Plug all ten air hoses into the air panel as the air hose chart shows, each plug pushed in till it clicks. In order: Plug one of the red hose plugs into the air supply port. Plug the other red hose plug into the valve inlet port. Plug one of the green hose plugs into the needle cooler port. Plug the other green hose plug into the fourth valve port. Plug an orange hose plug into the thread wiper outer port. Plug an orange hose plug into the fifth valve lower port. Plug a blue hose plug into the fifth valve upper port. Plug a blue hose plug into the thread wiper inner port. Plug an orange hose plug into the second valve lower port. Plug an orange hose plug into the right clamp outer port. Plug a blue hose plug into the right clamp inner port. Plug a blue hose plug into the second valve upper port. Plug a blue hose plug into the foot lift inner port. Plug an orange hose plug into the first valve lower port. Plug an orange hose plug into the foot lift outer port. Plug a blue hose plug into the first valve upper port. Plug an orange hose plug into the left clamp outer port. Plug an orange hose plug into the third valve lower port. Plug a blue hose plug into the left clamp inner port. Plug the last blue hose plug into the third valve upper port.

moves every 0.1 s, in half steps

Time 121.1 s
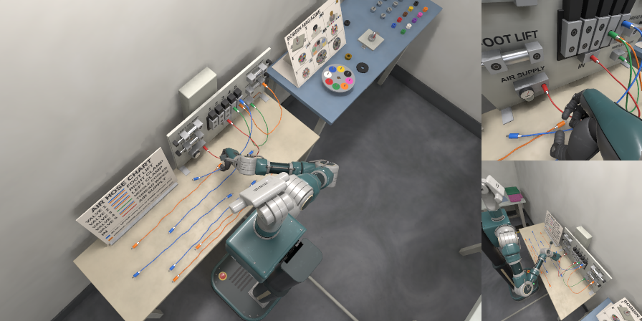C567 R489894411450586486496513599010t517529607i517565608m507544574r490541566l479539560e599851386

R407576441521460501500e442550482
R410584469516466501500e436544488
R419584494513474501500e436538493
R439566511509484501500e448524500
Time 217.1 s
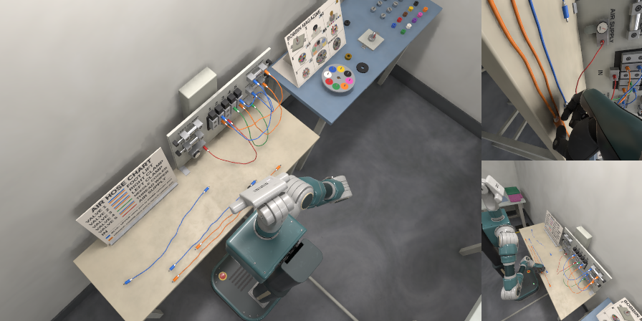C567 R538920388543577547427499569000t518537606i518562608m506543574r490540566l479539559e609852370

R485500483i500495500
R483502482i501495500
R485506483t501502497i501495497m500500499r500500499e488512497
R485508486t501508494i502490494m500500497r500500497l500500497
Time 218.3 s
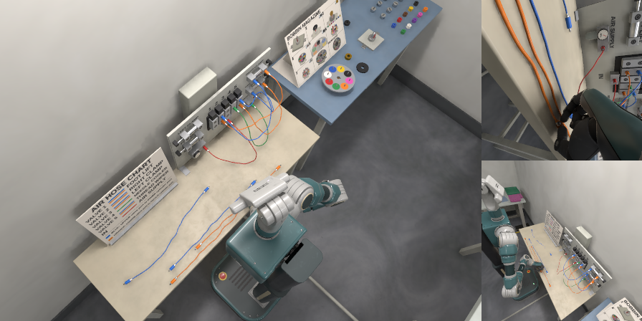C567 R534921384543577547427499569000t516537606i518559608m506543569r490540562l479540556e606856367

Rt501497500i500502500l500500501
Rt500497500i499503500
Rt500494502i499505500m500500501r500500501l500500501
Rt501495501m500500502r500500502l500500502
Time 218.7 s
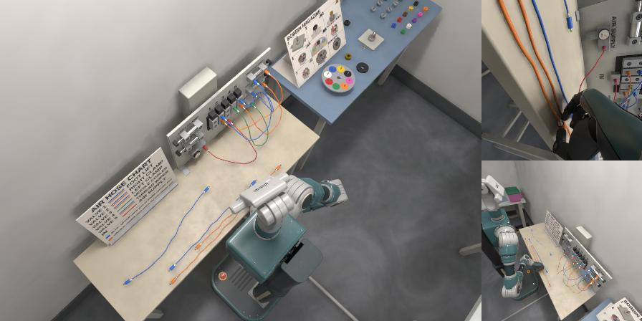C567 R534922384543577547427499569006t516532607i518563608m506543570r490540562l478540557e606856367

Rm500500502
Rm500500502r500500502l500500502
Rm500500502r500500502
Rm500500502
R499498497
R499492497
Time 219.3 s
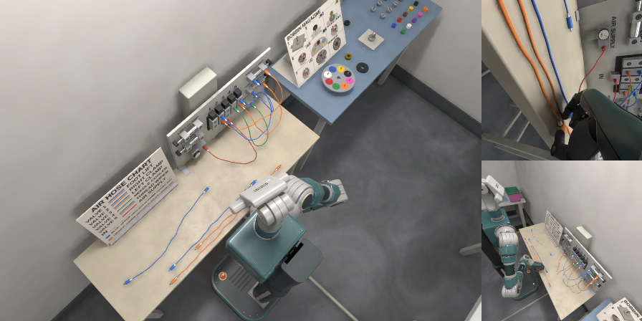C567 R534921384543577547427499569009t517530607i517565608m506543573r490540565l478540559e606856367

R499486497m500501501l501499501
R491478492
R481472481
R473472471
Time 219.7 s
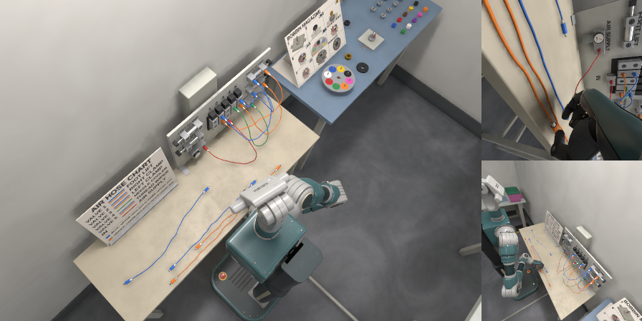C567 R532916381543577547427499569010t517530607i517565608m506544574r490540566l479539560e605856366

R475476472
R481486481
R491494492
hold
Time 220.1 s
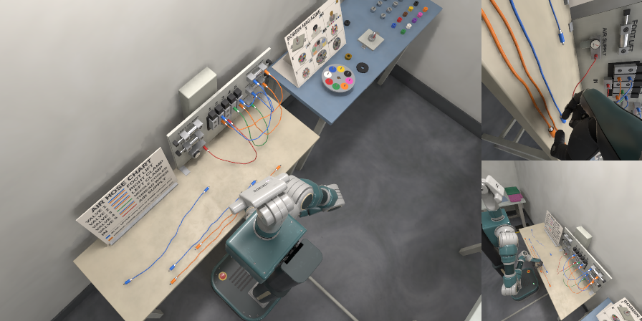C567 R529914378543577547428499569010t517530607i517565608m506544574r490540566l479539560e603859363

hold
R513512513
R525522528500502500500
R533530538500504500500
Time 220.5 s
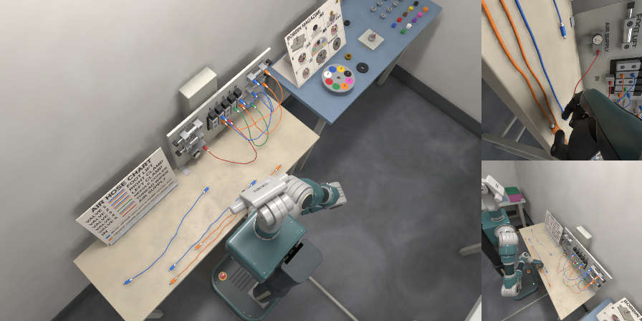C567 R532917382544577546428499569010t517530607i517565608m506544574r490540566l479539560e605857365

R530530535
R519530522
R507528507
R500518500
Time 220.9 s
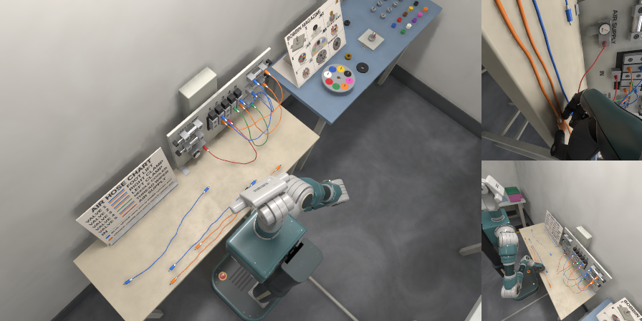C567 R536922386544577546429498570009t517530607i518565607m506544574r490540566l479539560e607855367

hold
R499506497498500499500
Ri500500501
Rt500503500i500498501
Rt500505500i500496501
R501504498
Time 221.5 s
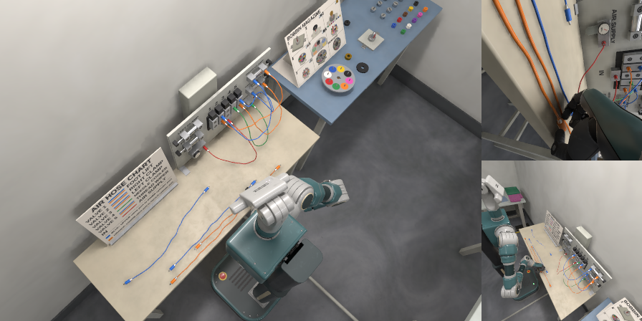C567 R535922386543577546429498570007t517532607i518564607m506544574r490540566l479539560e607855367

Ri500495501
R504506498
Rt500501500i500500499
Rt500502500i500501500
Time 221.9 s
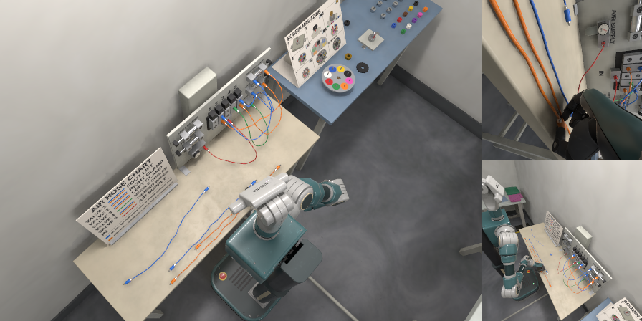C567 R535922387543577546429498570003t517535607i518562608m506544574r490540566l479539560e607855367

R505506496
Rt500502500
R502500497t500502500i500500501
R500494496
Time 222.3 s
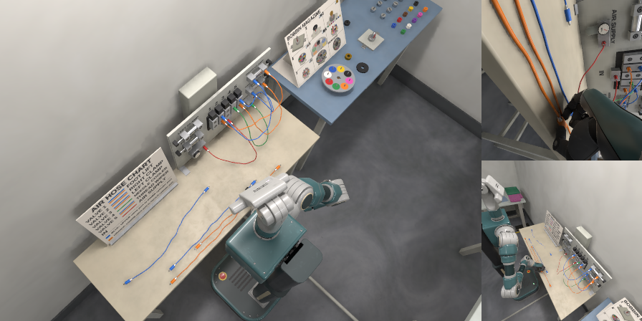C567 R535922386543578546429498570002t517537607i518564608m506544574r490540566l479539560e607854367

R500490496e499498509
R498488496
Rt500501500
R498496499
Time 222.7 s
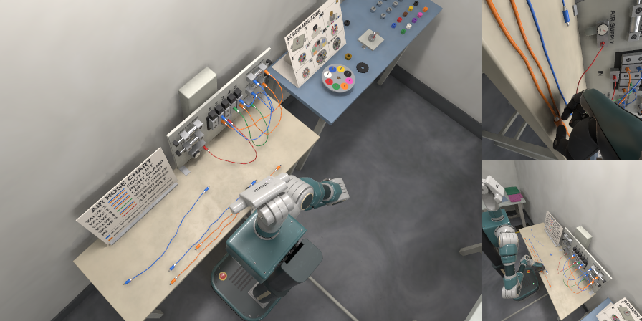C567 R536920386544577546429499570001t517538607i518563608m506544574r490540566l479539560e607854368

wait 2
Rt500497499i500499499
R499500497t501503497i501493497m500500498r500501499l500501498
R496500491t500501500i500495500m500499500r500501500l500501500
R495502485i500496501
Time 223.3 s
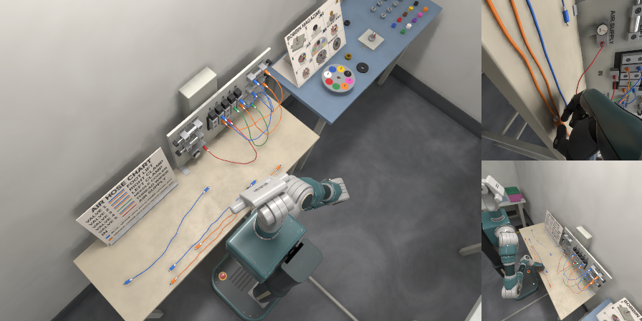C567 R536920385544577546429499570000t518539605i518559607m506544573r490540565l479539559e607854368

R494506484t500497500i500500501m500500501l500500501
R494510484t501500498i501497498m500501499r500500499l500500499
R495508490t501503497i501495497m500500497r500500497l500500498
Rt501505498m500500497l500500497
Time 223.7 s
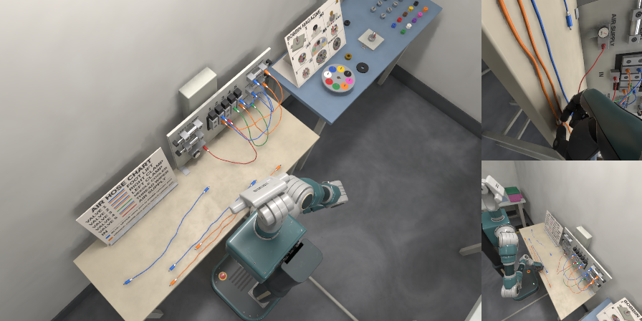C567 R535921383544577546429499570000t517537606i518559608m506544573r490540565l479540559e606856366

Rm500500497r500500497
Rt501506497i501494497m500500497r500500497l501500498
Rt501505498i501495498
Rt500502499i500498499m500499500r500500501l500501500
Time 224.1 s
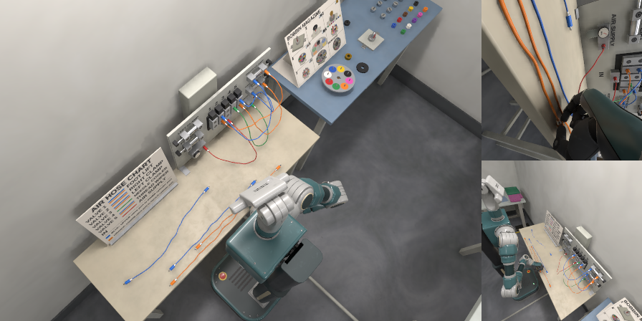C567 R534921383544577546429499570000t517537606i518559608m506543569r490540561l479540556e606856366

Rt500499500i500501500m500500502l499500501
Rt500498500
Rt500497501i500502500
Rt500497500i499503500
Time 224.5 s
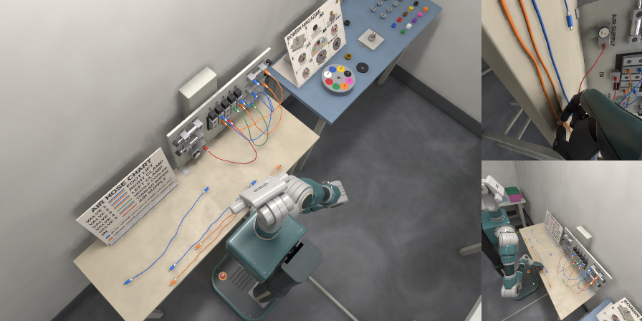C567 R535922383544577546429499570002t517535606i518561608m506543571r490540563l478540557e606856366

Rt500496501i499504500
Rt500496501m500500502r500500502l501500501
Rt501496500
Rm500500502l501500502
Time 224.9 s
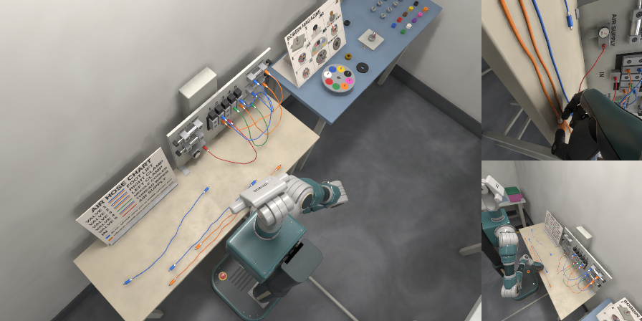C567 R535922383544577546429499570008t517531607i518564608m506543572r490540564l479540558e606856366

Rm500500502r500500502
hold
R498498499
R498492499
R498486496
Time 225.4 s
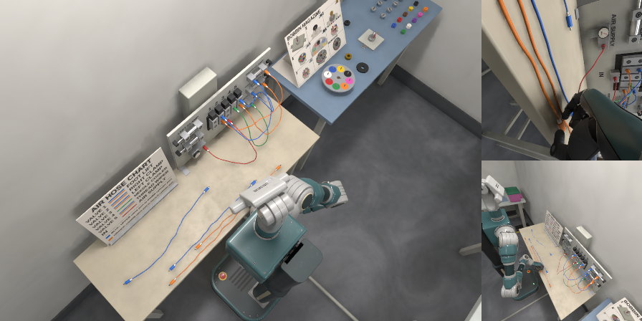C567 R534921383544577546429499570009t518530606i517565608m506543574r490540566l479540559e606856366

R490478489l500499501
R481470478
R474470474
R474478474
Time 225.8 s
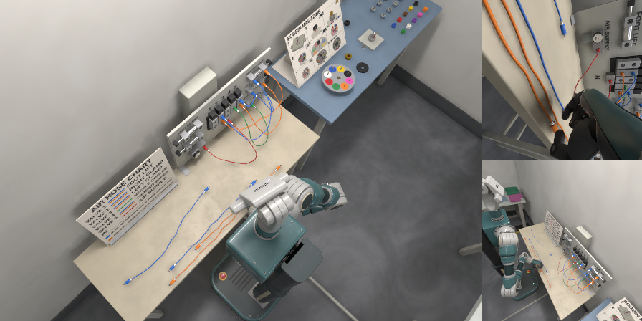C567 R531916379544577546429499570009t518530606i517565608m506543574r490540566l479539560e605858364

R482488484
hold
hold
hold
R499500497
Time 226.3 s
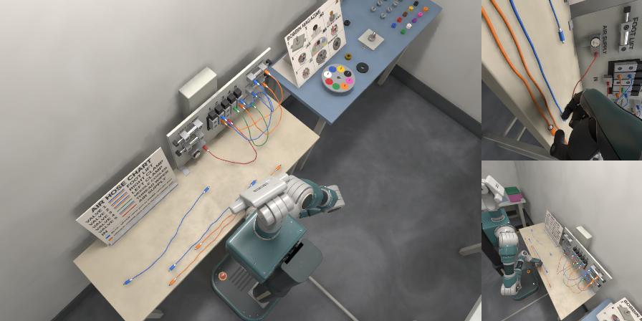C567 R529914378544577546429499570009t518530606i517565608m506543574r490540566l479539560e603859362

R500500500
R508510510500502500500
R518520523
R527528532500504500500
